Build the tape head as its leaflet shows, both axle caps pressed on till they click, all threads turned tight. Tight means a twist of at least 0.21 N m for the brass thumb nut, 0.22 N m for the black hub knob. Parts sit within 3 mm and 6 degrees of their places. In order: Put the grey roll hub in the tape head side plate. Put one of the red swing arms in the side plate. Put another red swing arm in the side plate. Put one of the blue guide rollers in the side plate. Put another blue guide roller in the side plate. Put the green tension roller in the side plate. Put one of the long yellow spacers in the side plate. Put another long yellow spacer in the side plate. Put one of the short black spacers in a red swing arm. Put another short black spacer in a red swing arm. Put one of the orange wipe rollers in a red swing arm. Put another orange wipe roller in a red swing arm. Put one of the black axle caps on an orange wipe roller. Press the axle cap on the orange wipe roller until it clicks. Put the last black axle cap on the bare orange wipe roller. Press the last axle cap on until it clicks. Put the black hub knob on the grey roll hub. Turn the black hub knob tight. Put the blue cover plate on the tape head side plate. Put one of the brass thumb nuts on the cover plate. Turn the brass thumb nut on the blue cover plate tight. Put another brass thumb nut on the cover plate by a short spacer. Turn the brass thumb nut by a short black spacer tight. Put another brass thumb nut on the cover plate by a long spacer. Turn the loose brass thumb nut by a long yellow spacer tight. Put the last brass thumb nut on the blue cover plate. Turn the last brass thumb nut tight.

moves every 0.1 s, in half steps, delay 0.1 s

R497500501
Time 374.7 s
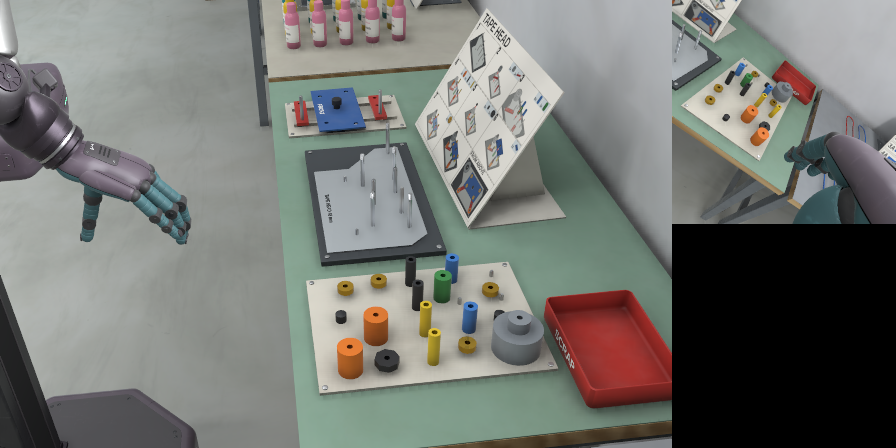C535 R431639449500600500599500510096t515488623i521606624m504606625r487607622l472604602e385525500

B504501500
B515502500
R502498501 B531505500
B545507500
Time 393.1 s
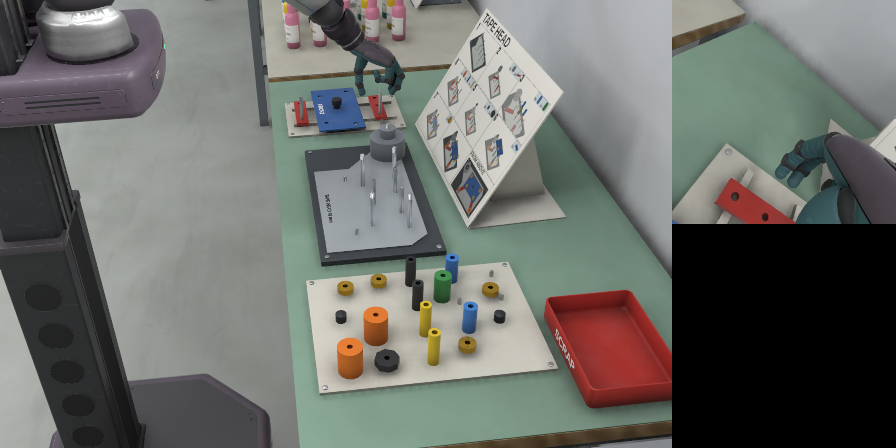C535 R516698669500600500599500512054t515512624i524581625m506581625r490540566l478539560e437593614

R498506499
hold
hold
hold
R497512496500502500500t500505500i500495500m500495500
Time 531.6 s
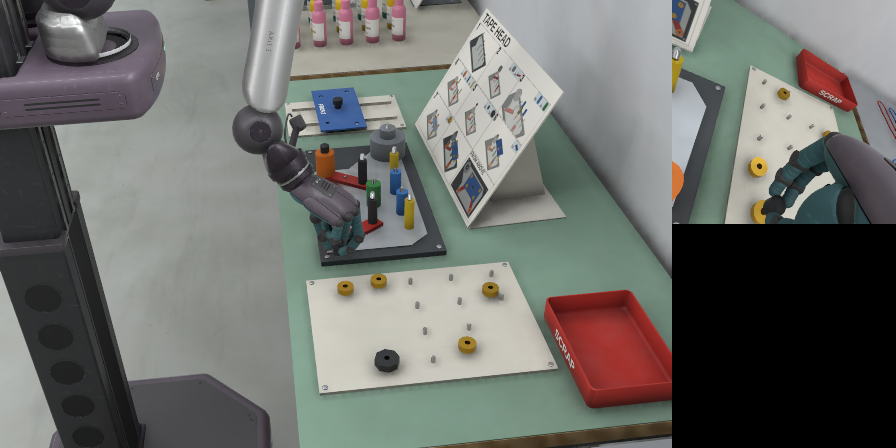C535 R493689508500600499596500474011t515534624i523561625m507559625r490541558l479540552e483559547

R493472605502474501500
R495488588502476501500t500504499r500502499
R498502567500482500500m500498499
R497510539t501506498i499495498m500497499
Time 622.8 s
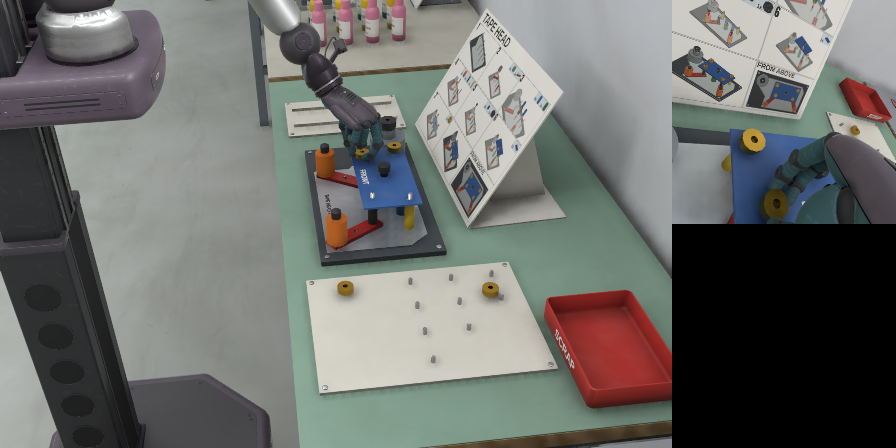C535 R505689579500600500587500451017t512531624i525564626m506561625r490543556l478541551e430568614

R502496505t500499500i500501500m500501500
Rt500497500i499503500m500503500
R503494504t501495500i499505500m500504500
R502478501t503483500i500514499m500516500r500498503l500499501
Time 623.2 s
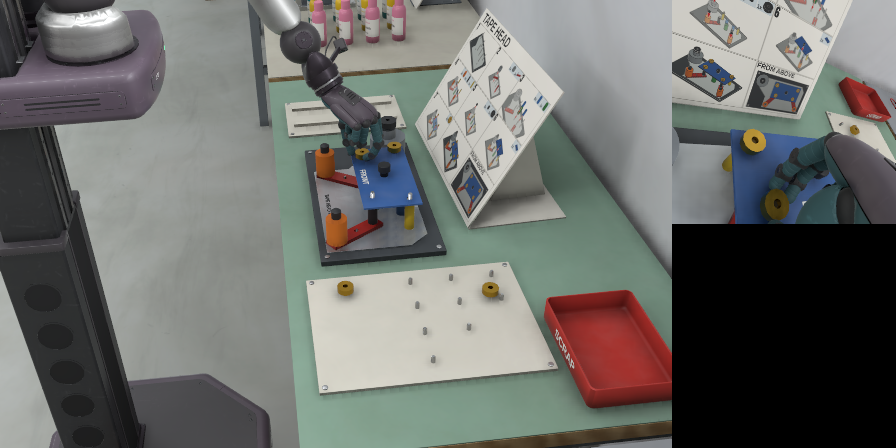C535 R505688580500600500587500451023t511528624i525567627m506564625r490543556l478541551e430568614

R501456494500496500500t503483500i499517498m500519499r500497504l501498505
R496440466t502488500i499511499m500516499r500498506l500499504
R493436433500494500500t501496500i499503500m500505500l500499503
R489452394500494500500l500500502
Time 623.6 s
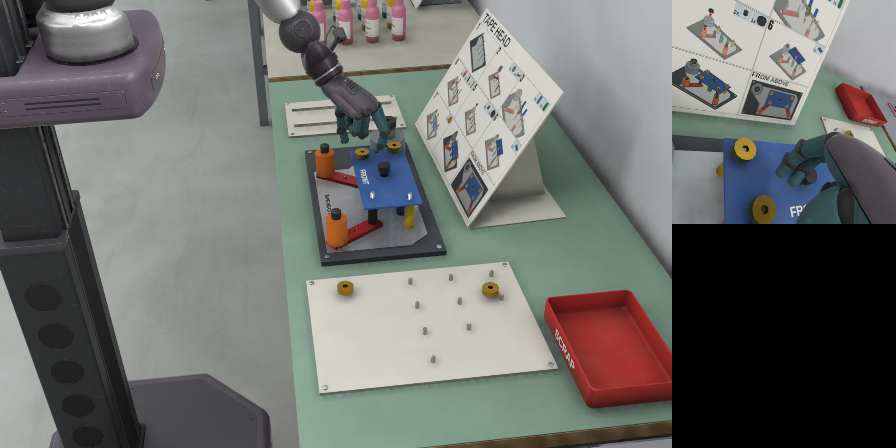C535 R505681578500600500588500452056t514512624i524583625m506583625r490540561l478540555e430562613

R487470373500494500500r500500502
R483490359500494500500m500499500r500500502l501500502e617448402
R482504356500494500500r500500502
R480514355500494500500r500500502l500500502
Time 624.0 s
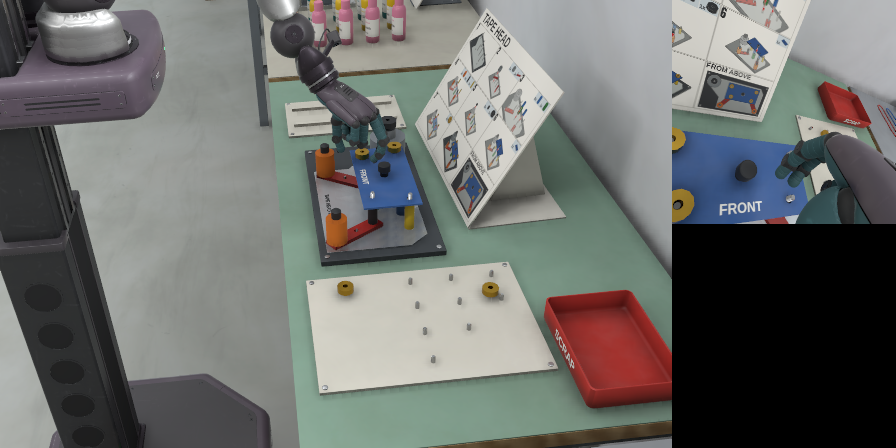C535 R503677557500600500589500455055t515512624i524581626m506582625r490540564l478539557e445549599

R479522357500494500500r500500502l500500502
R481530358
R480536360502496501500
R482544361503496499500e594556380
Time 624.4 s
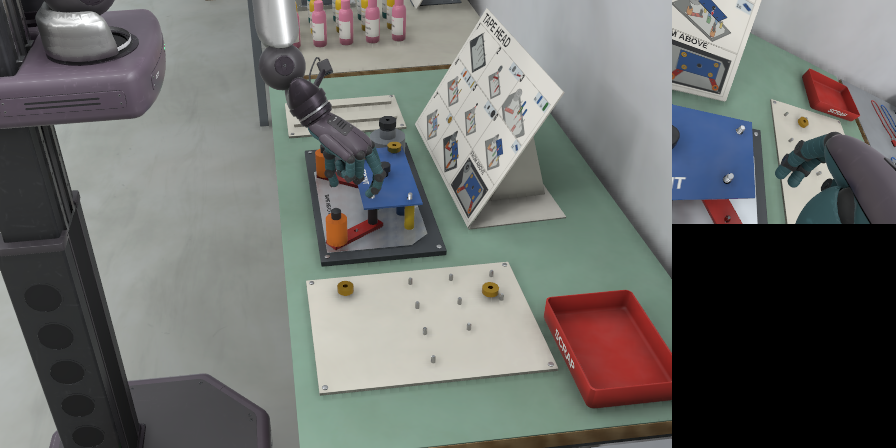C535 R500681533500600499591500458055t515512624i524581626m506582625r490540566l478539560e465549580

R482550365501494498500e584568382
R482560372500494500500e572582391
R484564387500494500500
R487568411
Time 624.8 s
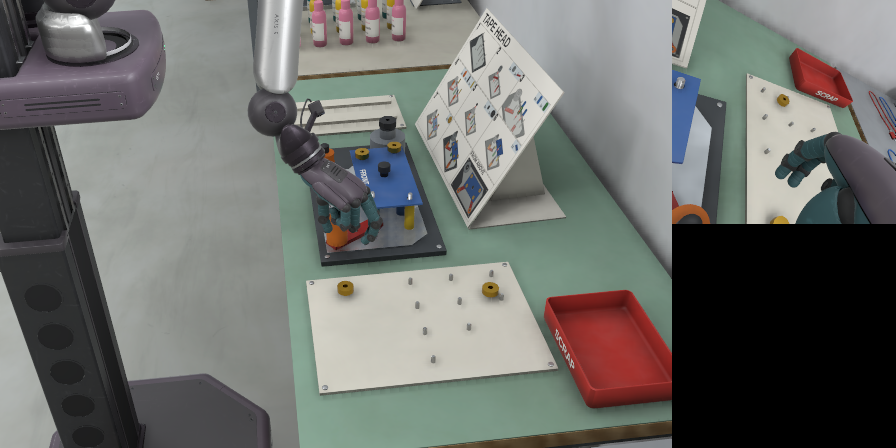C535 R497690511500600500592500461055t515512624i524581626m506582625r490540566l478539560e480559560

R490564438500496500500
R494552465
R497536485
hold
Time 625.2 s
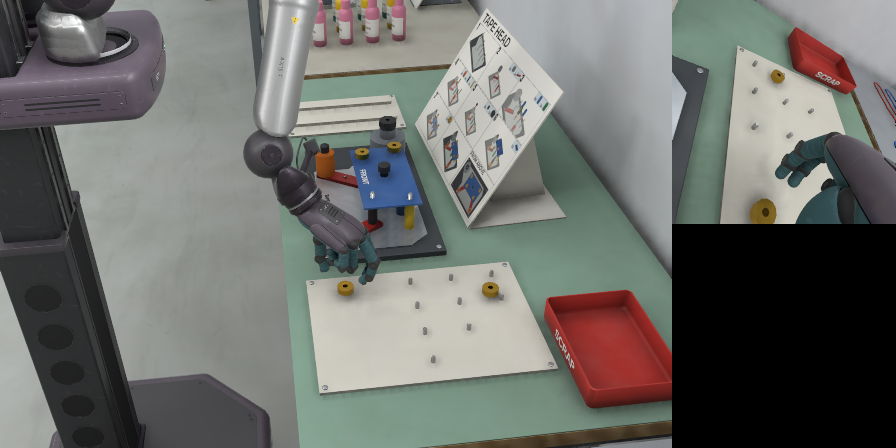C535 R496700501500600500593500463055t515512624i524581626m506582625r490540566l478539560e486572548

hold
hold
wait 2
R497512501t500506500i500494500m500494500
R496524500t500512500i500488500m500488500
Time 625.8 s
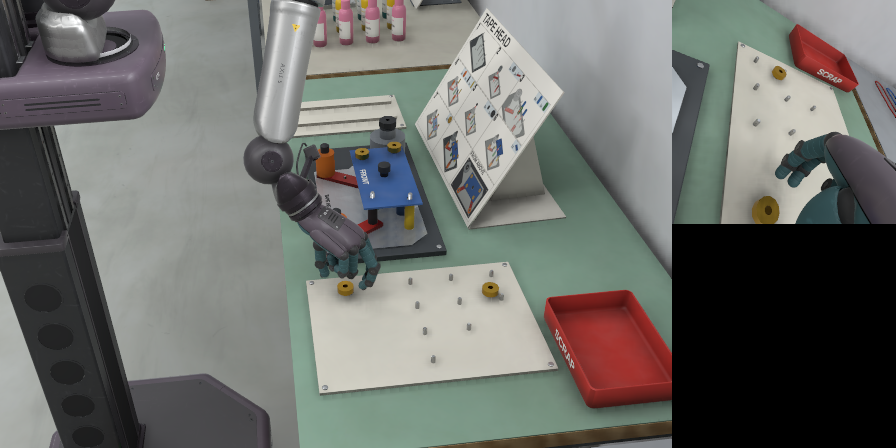C535 R496702501500600500593500463055t515512624i524581626m506582625r490540566l478539560e487575548

R496530500t500512500i500488500m500488500
R496526498t500511500i500487500m500488500
R498518499t500509500i500493500m500495500
R498512499t500502500i500495500m500495500
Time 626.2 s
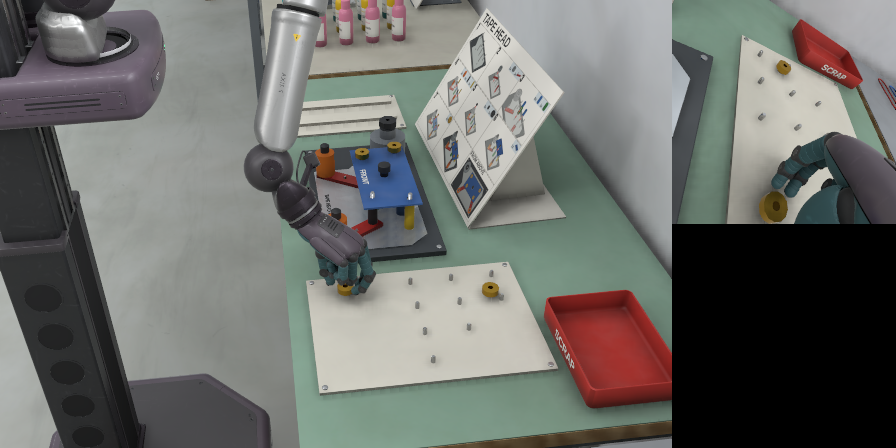C535 R495706501500600500593500463029t515524624i524568626m506569625r490540566l478539560e487579547

Rm500497500
Rt501505499i499494499m500497499r500500499l501500499
Rt502514496i499492497m500494497r500500497l501500497
R498498499t502519495i499490497m500493497
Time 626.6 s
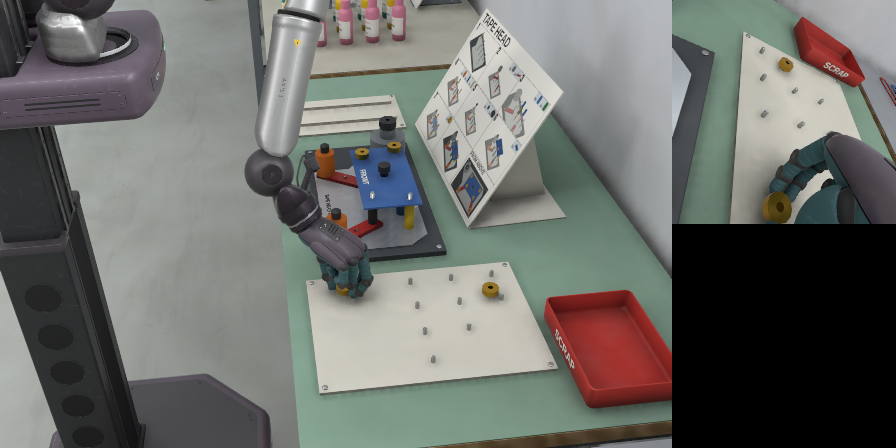C535 R496707501500600500593500463022t515526624i524564626m506564625r490540566l479539559e487580547

R499486502500492500500t502516495i499491497m500494498r500500497
R502472505501482498500t502516496i498490497m500493498r500500497l501500498e498482504
R513456518501470498500t502515496i498490497m500494498l501500498
R524444536500462500500t502514496r500500497l500500498
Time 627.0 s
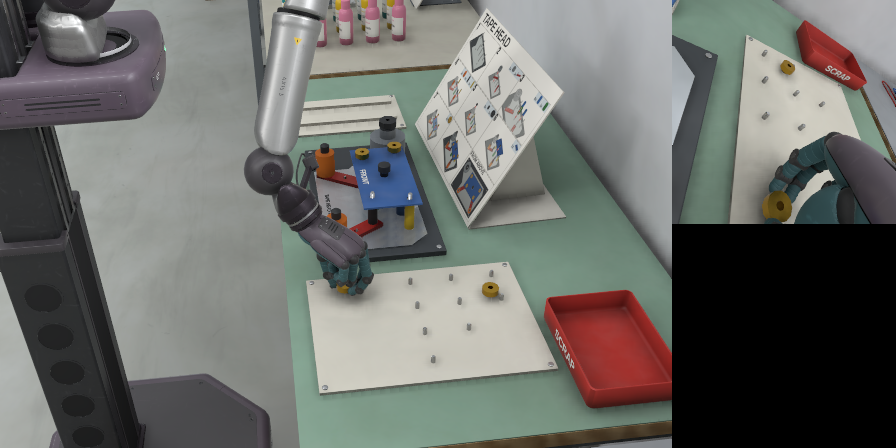C535 R496706501500600500594500466019t515529624i524563626m506563625r490540562l479539556e487579547

R542436561500456500500t502513497i499491498m499495498r500500497l500500498
R555430580500454500500t502511497i499492498l500500498
R565432594500452500500m500496499r500501497l500501498
R568436601500452500500t502509498i499493498m500497499l500501498
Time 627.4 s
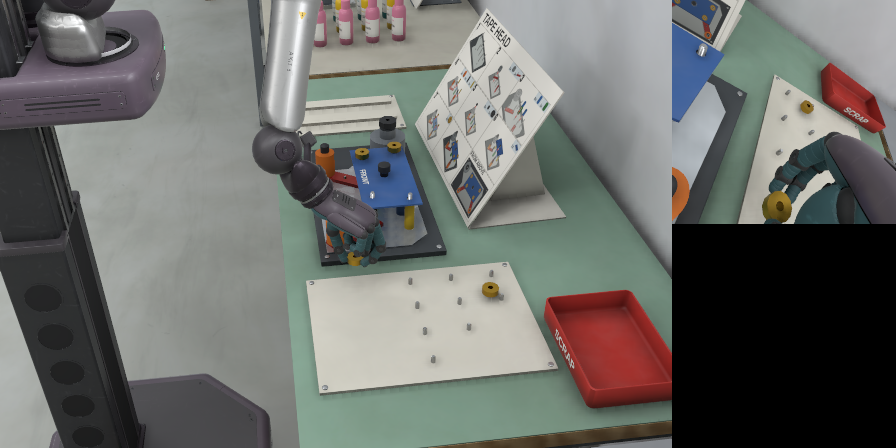C535 R502696509500600500599500490020t515528624i524563626m506563625r490540559l479540554e485569552

R571444604500452500500e467434539
R571450604500454500500t501508498i499494498m500498499r500501499l500501499e470444530
R570458601500454500500e475458525
R565468594500456500500t501507498r499502499e483472516
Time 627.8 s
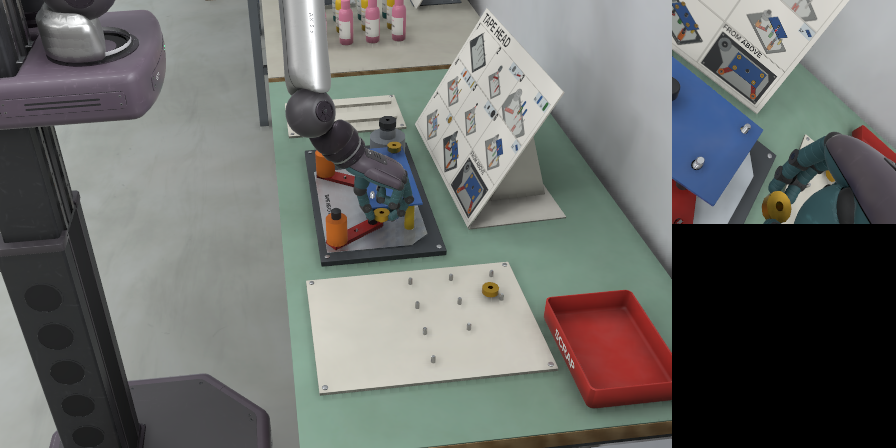C535 R514686527500600499598500517020t515528624i525563626m506563625r490541557l478541552e479557558

R554484577502460501500t501508498
R541498559503468499500t501509498
R525506534t502511497i498493498m500497499
R510510515501492498500
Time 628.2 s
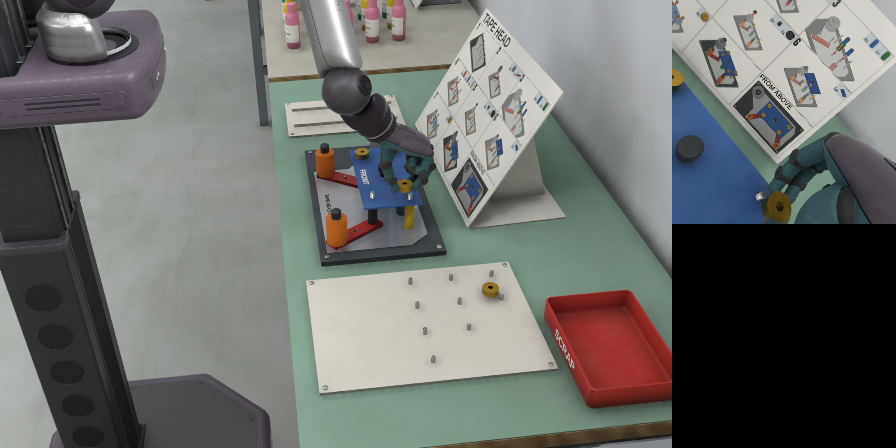C535 R524683541500600500591500540020t515528624i524563626m506563625r490543556l478541551e477553560

hold
R497504501
Rt502511498i499492498m500496499
hold
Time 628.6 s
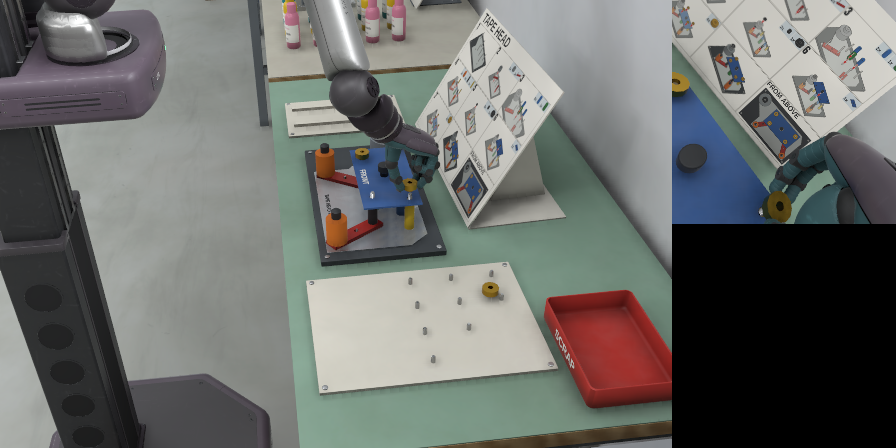C535 R526684543500600500590500544020t515528624i524563626m506563625r490543556l478541551e478555560

hold
Rm500497499
R499500497t501508498i499494498m500498499
R502504496t501507498m500499499
R502508496t501506498i499495498
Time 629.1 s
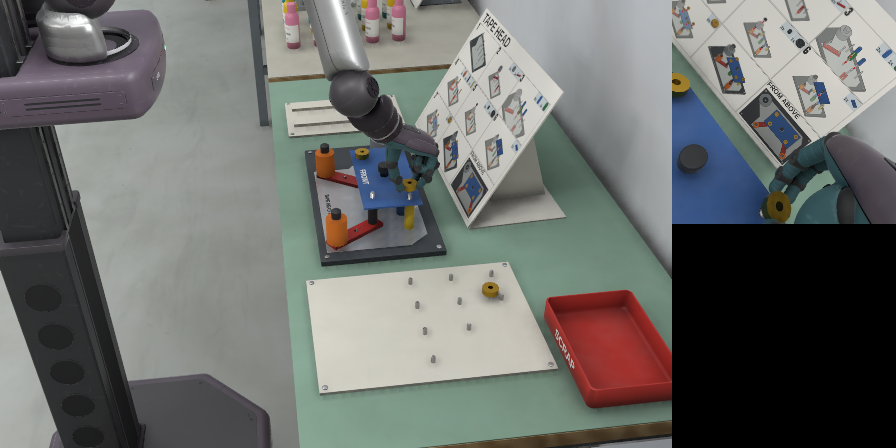C535 R526684543500600500590500544020t515528624i524563626m506563625r490543556l478541551e478555560

R501512498i499495499m500499500r500500501l500500501
R498512499t501509498i499494499m500498500
R498514499t502513497i498492498m500496499
R498510499501524498500r500500499l501500499
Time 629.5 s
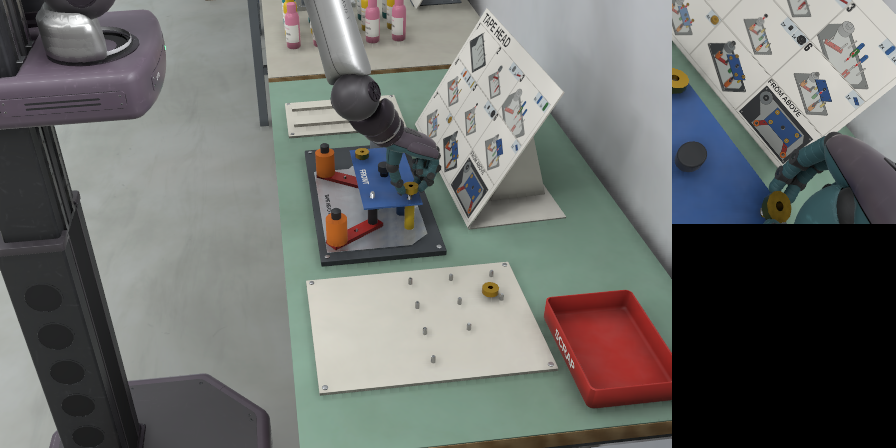C535 R526686543500600500590500544021t515528624i524563626m506563625r490543557l478541552e479557560

R500506500501568498500t502511497e480504553
R498500499500586500500t501510498m500497499
R498500499502566501500t501510498i499493498m500498499r500501499
Rt501510498i499494498m500499499
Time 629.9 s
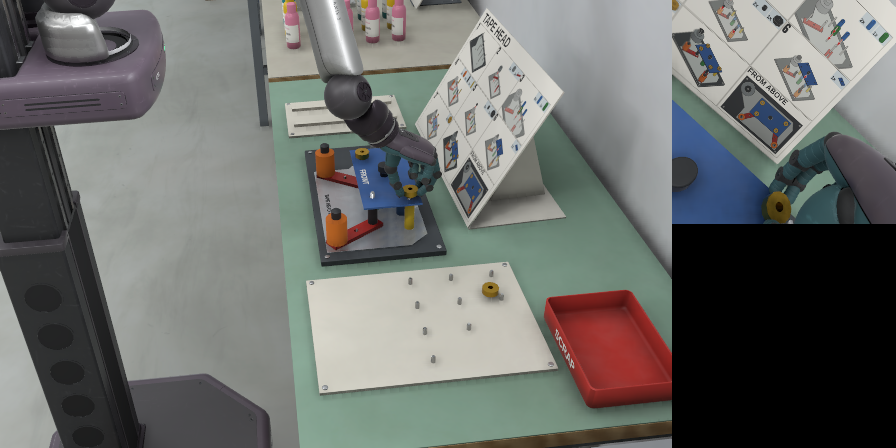C535 R526688543501600500598499517020t515527624i523562626m506562625r490542556l478541551e477558566

Rt502509498
Ri499495498
Rt503509498
Rt502507499i500496499
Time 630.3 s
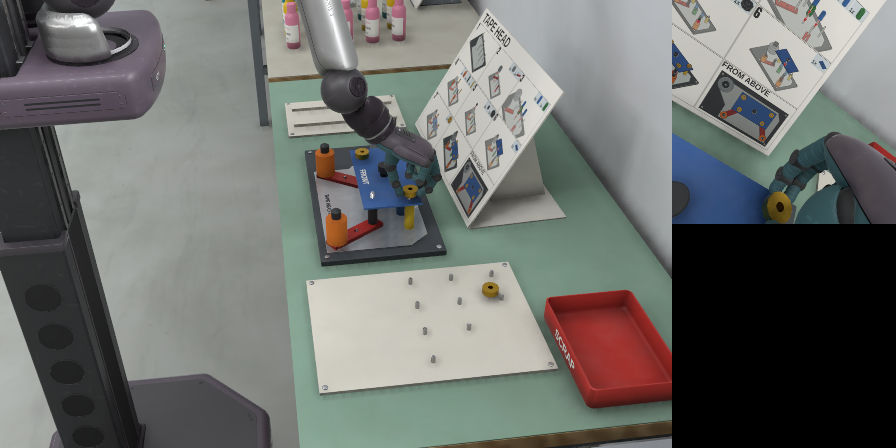C535 R526688543500600501600500504020t514527624i524562626m506563625r490543556l478541551e475557569

Rt501502500i500498500m500499500
Rt500499500i500501500m500501500
Rt500497500i499503500m500503500
Rt500495500i499505500m500506500
Rt501492500i500510500m500509501r500498504l500500503
Rt501496500r500499503l500499503
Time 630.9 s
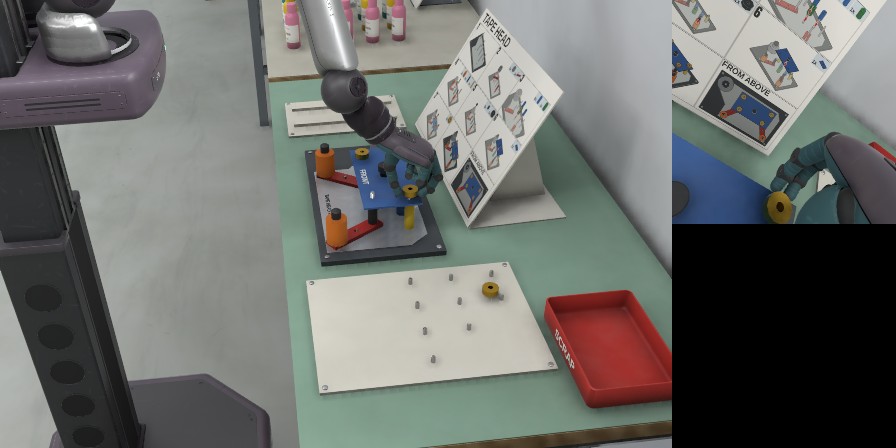C535 R526688543500600501600500504029t514523624i523567626m506567625r490543556l478541551e475557569

R496498498i500505500r500498507l501498506
Rr500499504l500499504
Rr500500504l500500503
R500498500r500500502l500500502
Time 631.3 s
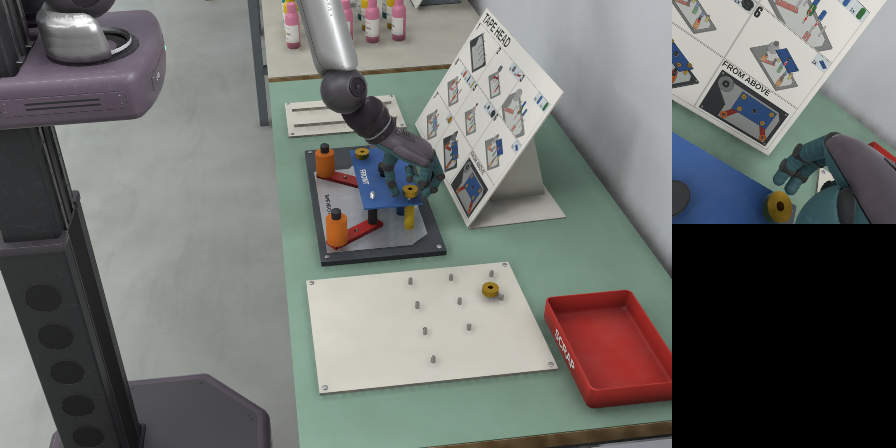C535 R526688543500600501600500504038t515520624i523574626m506573626r490541563l478540557e475557569

R509496509r500500502
R521494520497500501500r500500502
R531496526r500500502l501500501
R539498525r500499501
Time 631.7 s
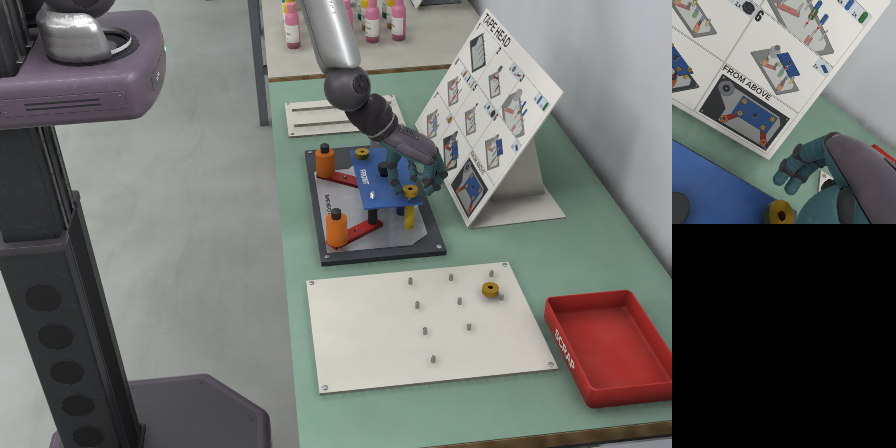C535 R528687545500600500600500504039t515519624i523574626m506573626r490541565l478540558e475557570

R544498510r500499501
R549498490t500505500
R537498465t499507500e520504459
R520498447t497507499e519506460
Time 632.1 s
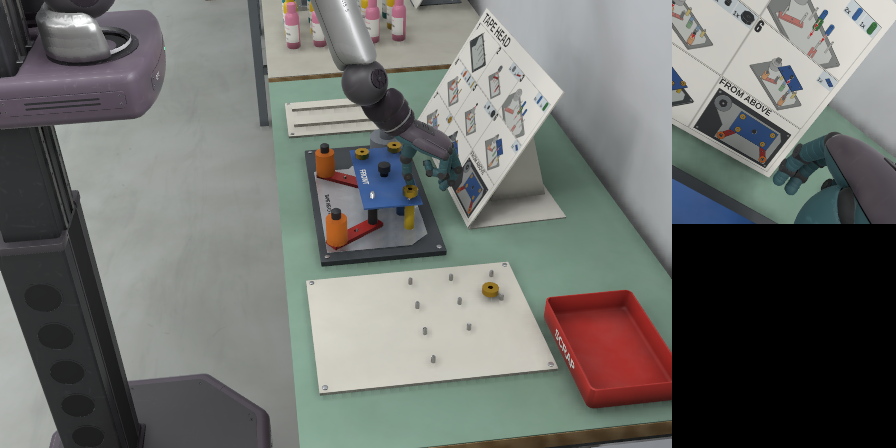C535 R535687548500600500600500504041t518517625i523574626m506573626r490540566l479540559e476557568

R489498444t495505499
R464500453t494501499
R451500478t496498500
R451502503t498495501
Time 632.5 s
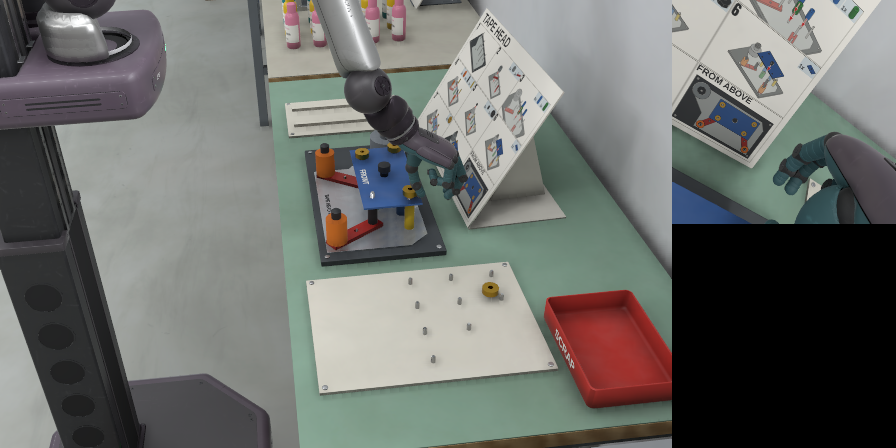C535 R534687539500600499600500504032t514526623i523574626m506573626r490540566l479540559e478557563

R466500529t500495501
R482500547t503495501
R506500548t505497500
R527498542t507500500
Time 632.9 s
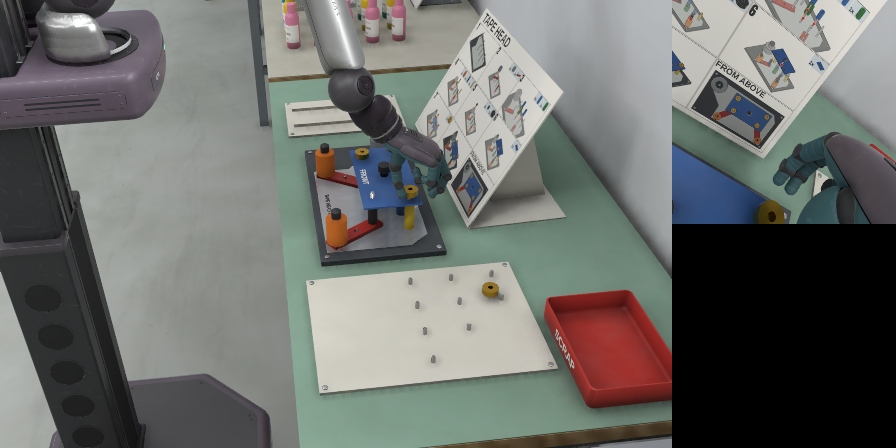C535 R529688543500600499600500504041t509518624i523574626m506573626r490540566l479540559e476557568

R544498519t507503500
R551498494t505507500
R539498466t502509499
R519498449t499506499
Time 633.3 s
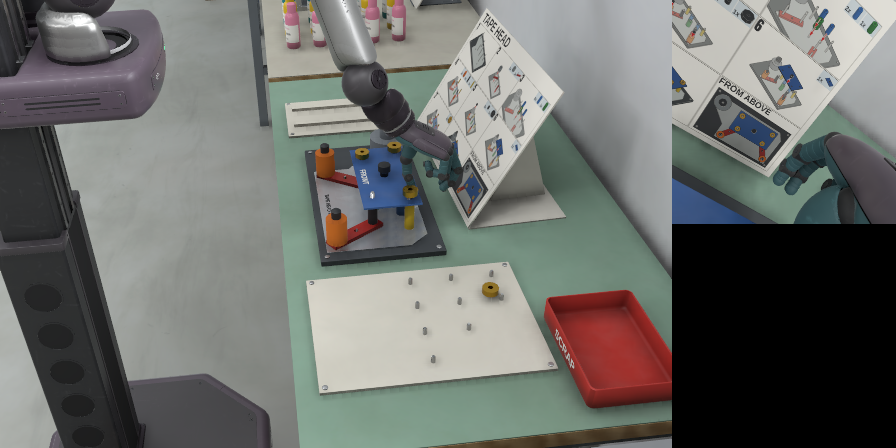C535 R535688547500600500600500504041t519518625i523574626m506573626r490540566l479540559e476558568

R488498446e512500470
R465500456t494500500e504502493
R451500478t493497501
R449502502t494493502
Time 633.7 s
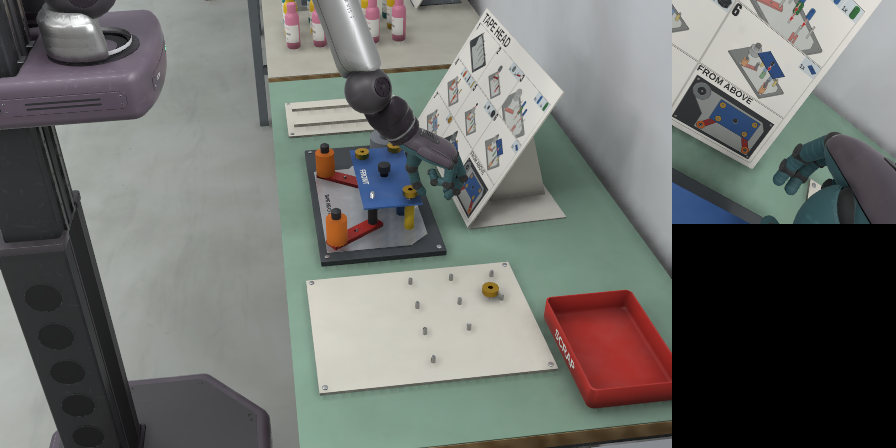C535 R535687540500600500600500504029t517529623i523574626m506573626r490540566l479540559e478557563

R461502531t497490502
R479502548t501490501
R505500550t504492501
R526500541t507497501
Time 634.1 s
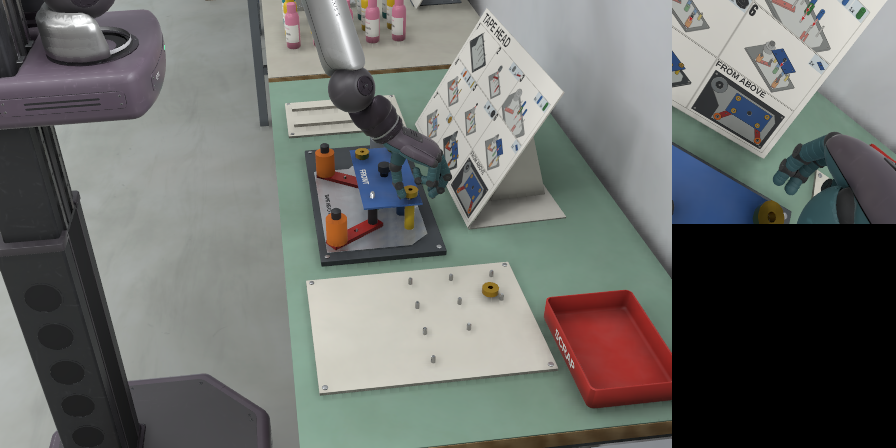C535 R529688544500600499600500504041t508517624i523574626m506573626r490540566l479540559e476557568

R542498518t507502500
R548498494t506507500
R540498467t503509499
R521498448t499511499
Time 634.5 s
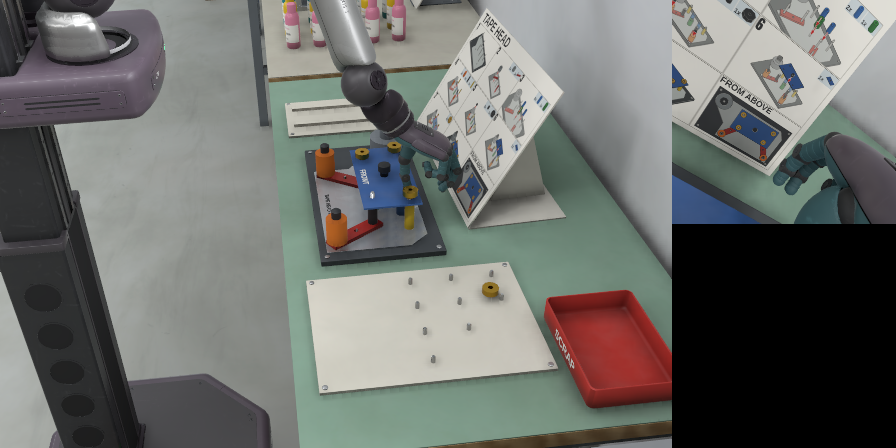C535 R535688547500600500600500504045t520513625i523574626m506573626r490540566l479540559e476558568

R491498445t495509499
R466500454
R451500478t492498500e495500513
R449502502t493494501e489502528
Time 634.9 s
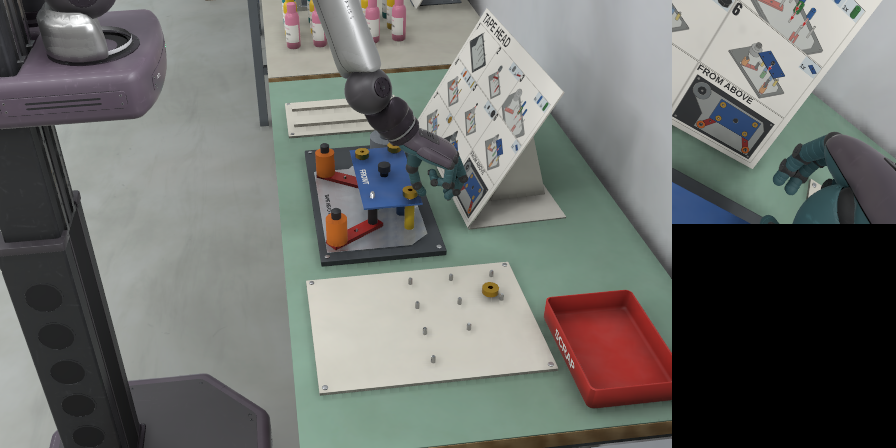C535 R535687540500600500600500503029t518529623i523574626m506573626r490540566l479540559e478557562

R462502529t496491502e484504542
R479502548t500490502e483504541
R502500551t504491502e487504532
R525500543t508496501e494504515
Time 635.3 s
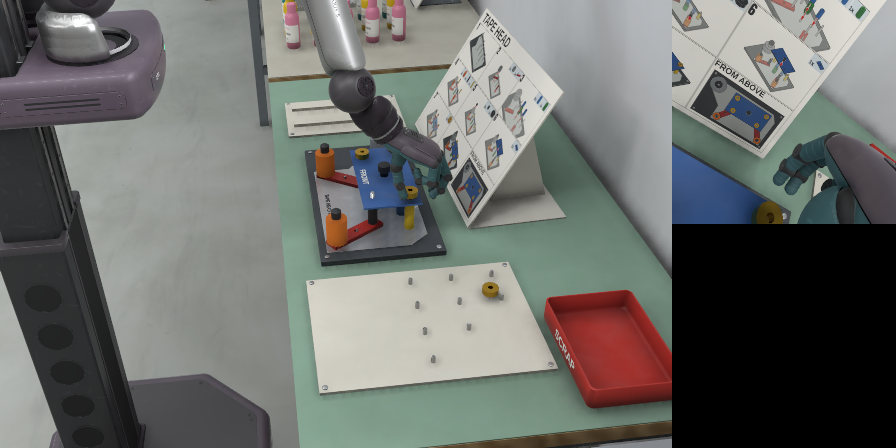C535 R529688543500600499600500504040t507518624i523574626m506573626r490540566l479540559e476557567

R544498519t509501500e507506492
R550500495t507506500
R540498467t504509499
R519498449t500510499
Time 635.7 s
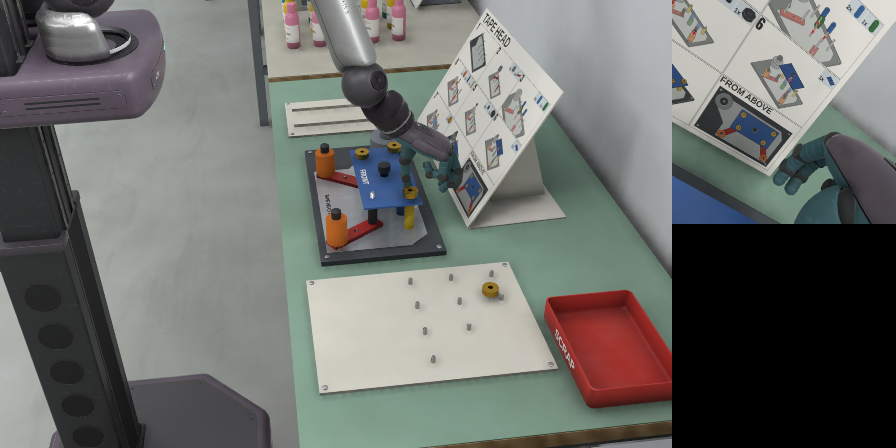C535 R535688547500600500600500504046t520513625i523574626m506573626r490540566l479540559e476558568

R489498444t495509499
R466498454
R452500476t491499500
R449502502t493494501
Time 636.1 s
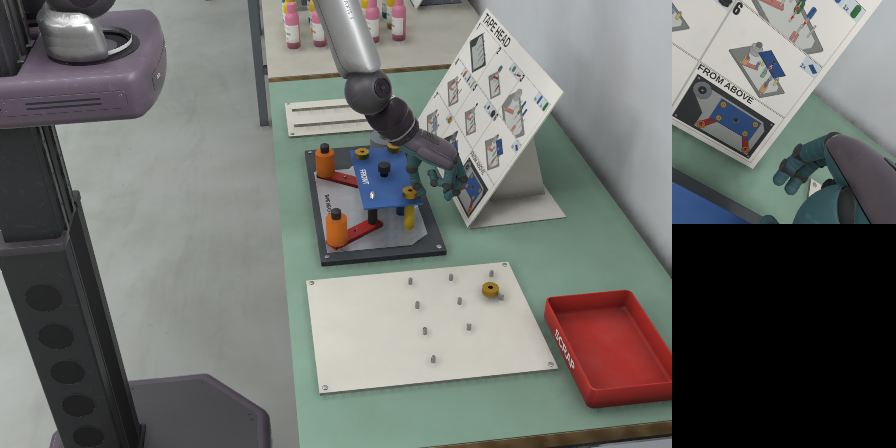C535 R535688540500600500600500503029t518529623i523574626m506573626r490540566l479540559e478557562

R462502529t496491501
R479502548t500489502
R504502552t504490502
R518500546t508495501
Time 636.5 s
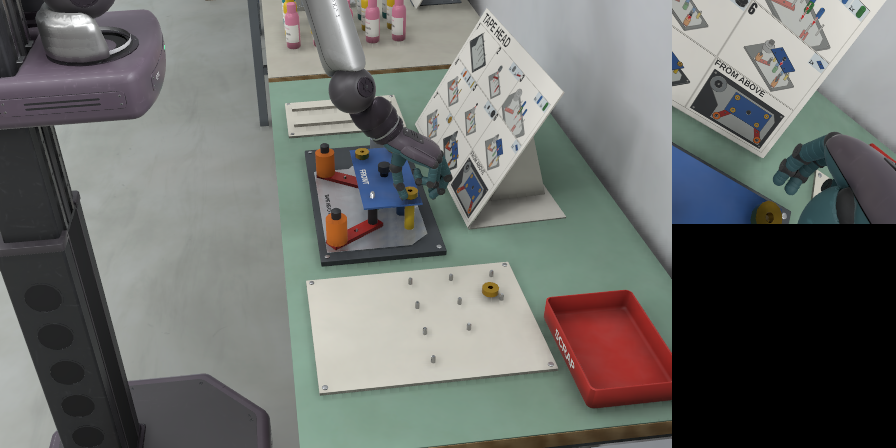C535 R529688543500600499600500504040t507518624i523574626m506573626r490540566l479540559e477557566

R503500529t509501501
R476498507t507506500
R460500481t502506500e495500509
R466500466t500504500e503504495
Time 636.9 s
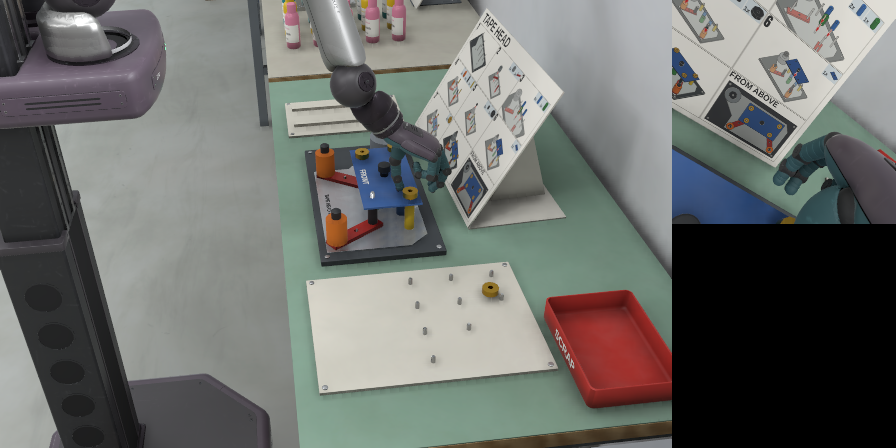C535 R528688548500600499600500504041t517517625i523574626m506573626r490540566l479540559e475557570

R481502467t498503500e507508490
hold
hold
R499498497
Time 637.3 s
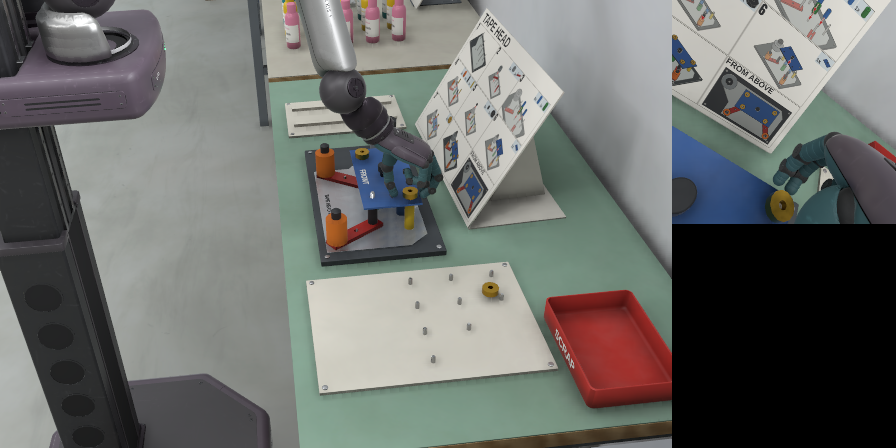C535 R525689544500600499600500504038t515520625i523574626m506573626r490540566l479540559e475558570

hold
hold
R505498478
R515496460
R533496461
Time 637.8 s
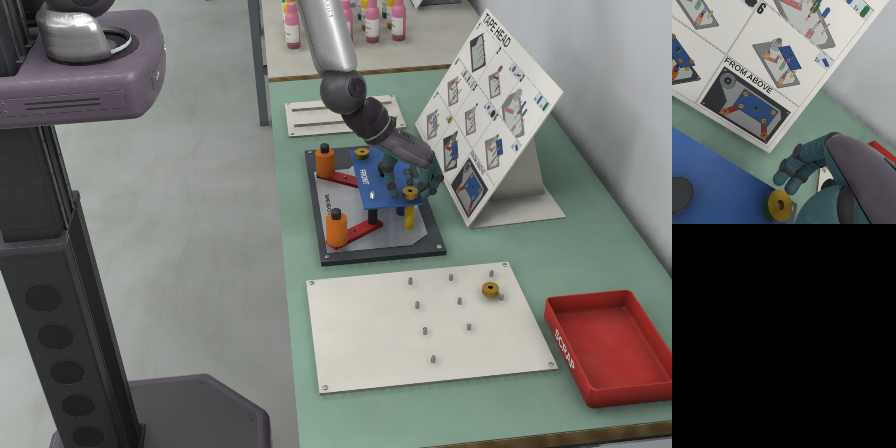C535 R526689542500600499600500504038t515520625i523574626m506573626r490540566l479540559e476558569

R544498478
R524498502
R495500518
R478498536
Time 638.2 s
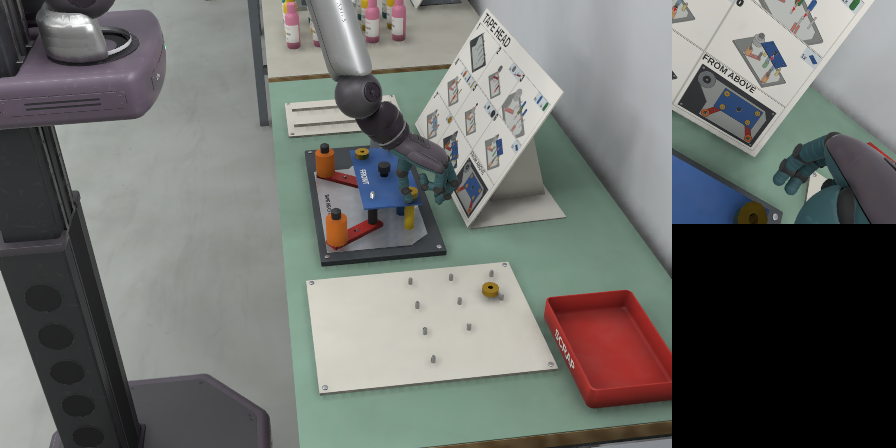C535 R531688539500600500600500504038t514520625i523574626m506573626r490540566l479540559e478558563

R483498548
R505498550t504499500
R519498544t507502500
R504498527t507505499e490504522
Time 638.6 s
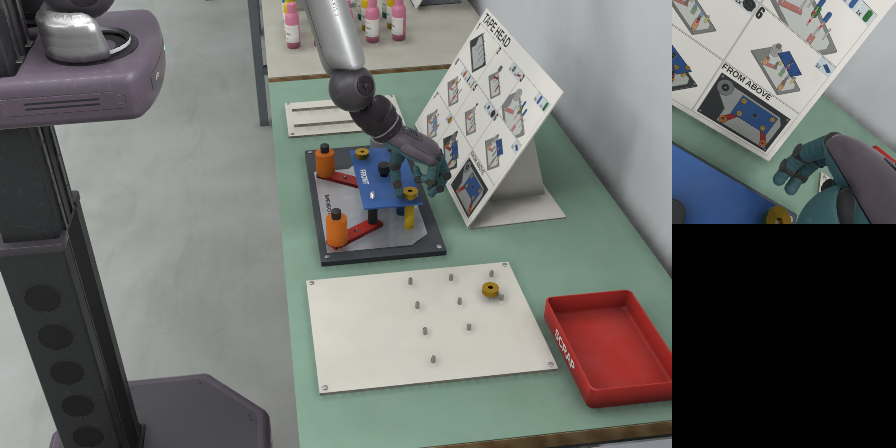C535 R529688546500600499600500504044t512514625i523574626m506573626r490540566l479540559e476557568

R478498504t505508499
R465500460t500504500
R482498429t498501500
R516498429t498499500
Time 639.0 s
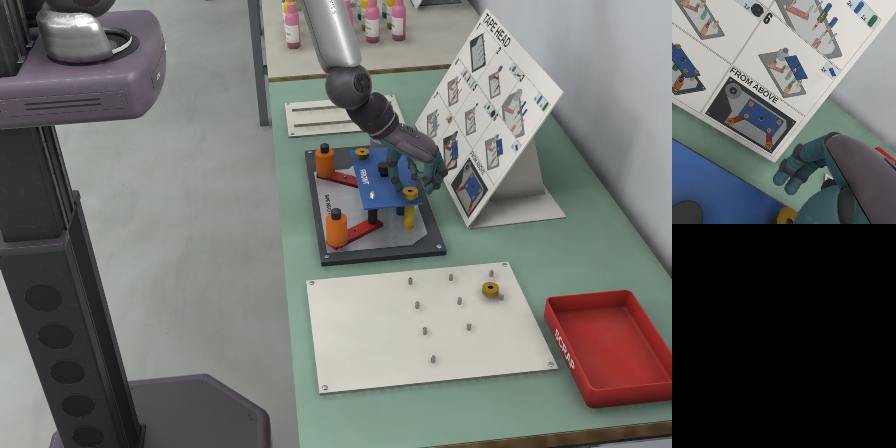C535 R527688546500600499600500504037t517521624i523574626m506573626r490540566l479540559e475558571

R536500458t498499500
R522500496
R495500518
R480498537e485500537
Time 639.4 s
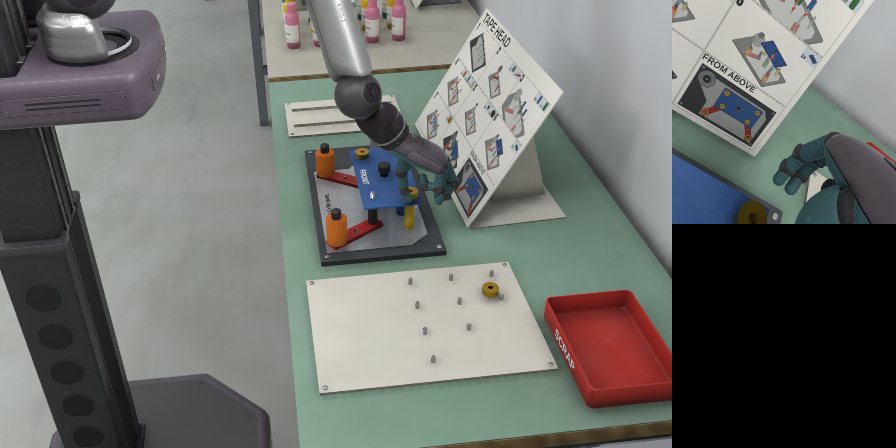C535 R531689539500600500600500504038t515520624i523574626m506573626r490540566l479540559e478558563

R486498547t501500500e482504547
R505498550t504500500
R519498544
R504498527t506506500
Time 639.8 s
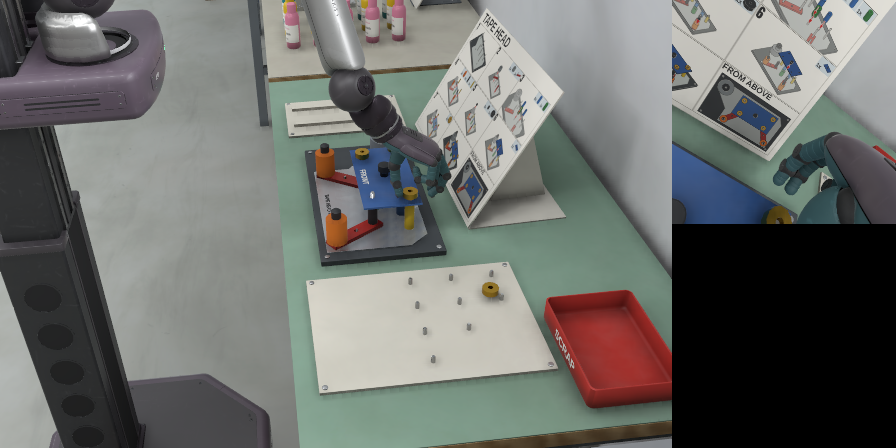C535 R529689546500600499600500504043t512515625i523574626m506573626r490540566l479540559e476558569

R478498504t504508500
R467500460t501505500
R483498427t499501500
R516498429t498499500
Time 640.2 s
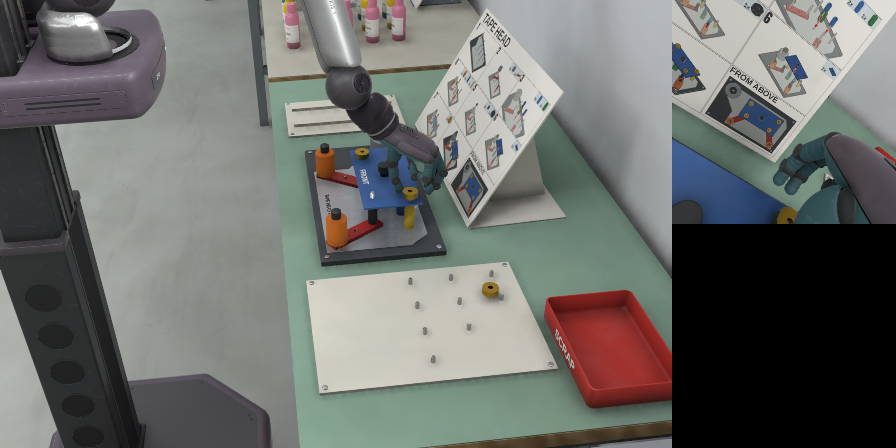C535 R527688545500600499600500504036t517522625i523574626m506573626r490540566l479540559e475558571

R536500458t498499500
R522498496
R494498520
R478498536e484502539
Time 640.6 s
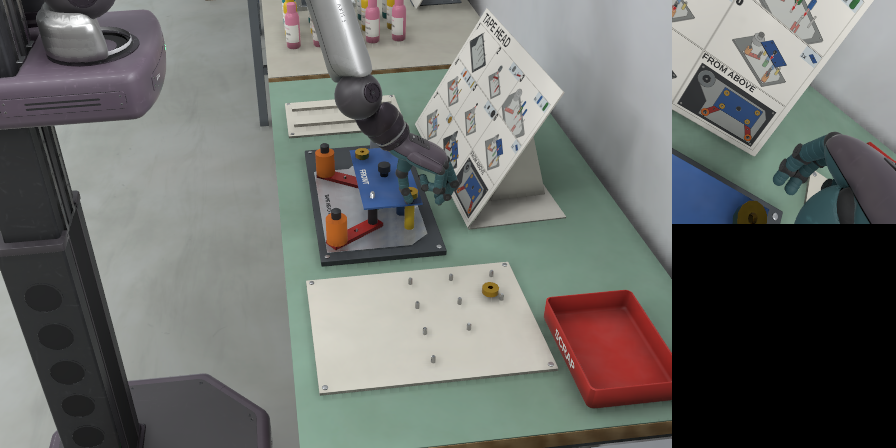C535 R531689539500600500600500504037t515521625i523574626m506573626r490540566l479540559e478558563

R485498549e482506547
R506500551
R519498544t506502500
R504498527t507506500
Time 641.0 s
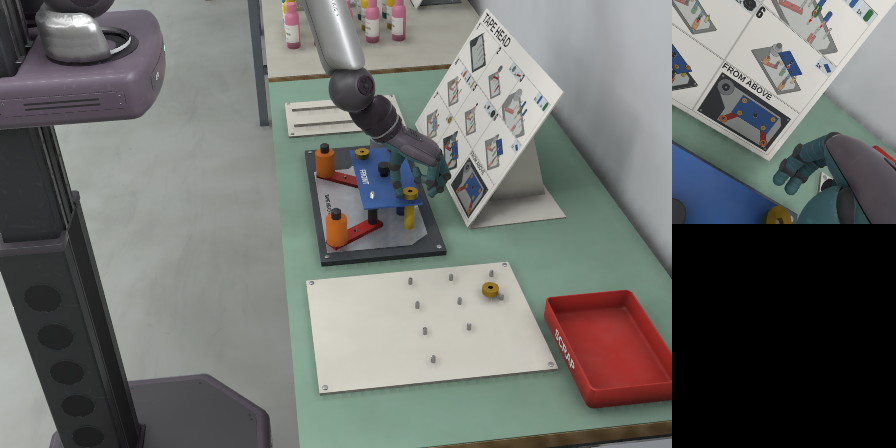C535 R529689546500600499600500504044t511514625i523574626m506573626r490540566l479540559e476558569

R476498507t504508499
R459498480t501505499
R465498463501492498500t499500500
R481500463501454498500e529500438
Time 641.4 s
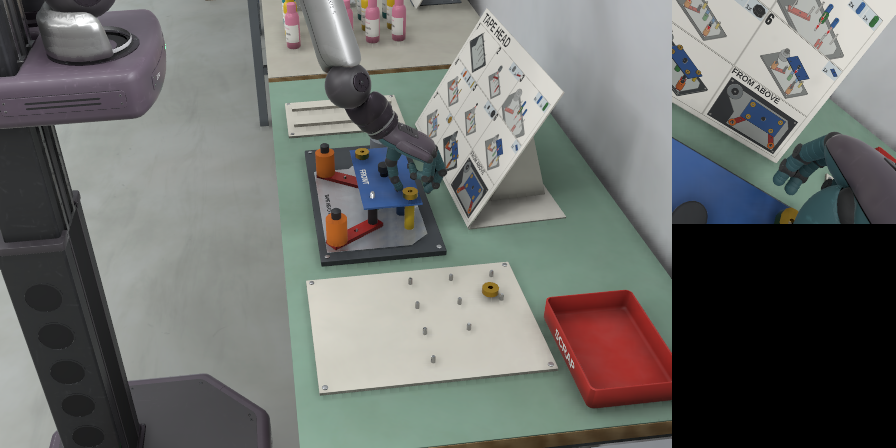C535 R527688547500600499600500504036t517522624i523574626m506573626r490540566l479540559e474558572

R493500476502418501500e539504412
R497500489502422501500t499499500e531506426
R496498495502452501500e517502457
R496498500
